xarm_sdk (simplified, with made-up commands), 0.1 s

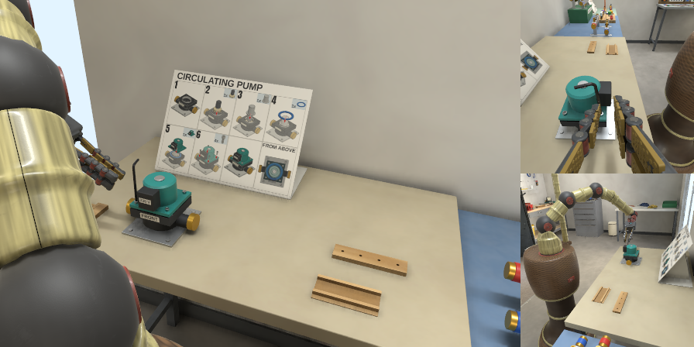R 403 460 145, 25 -82 -51, -95 -32 4, 22. Base. Camera -78 -266 618, 72 49 -49, 58 -81 4
arm.set_servo_cartesian([402.7, 460.3, 144.9, 175.4, -59.0, -67.5])
arm.set_gripper_position(142)
base.move(0.0, 0.0, 0.0)

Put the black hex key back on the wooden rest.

arm.set_servo_cartesian([403.4, 459.7, 130.4, 174.0, -66.0, -56.8])
